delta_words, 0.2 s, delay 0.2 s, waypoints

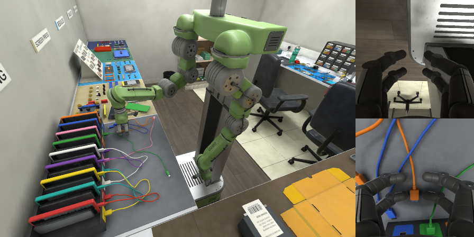R -290 671 691, -2 100 -1, 26 0 -96, 24, tips 18 -20 130, 18 20 131, -18 20 131, -18 -20 131. L 246 1033 600, 25 96 9, -35 0 94, 30, tips 18 23 147, 18 -23 147, -18 -23 147, -18 23 147. Base. Camera 1495, 3 63 78, 100 -4 0

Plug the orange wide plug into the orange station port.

R down 5 away 1 tipaway 0 open 1t500500501i500500500m500500500r500500500 L right 0 tipaway 0 open 1t500500499i500500500m500500500r500500501 B500500500
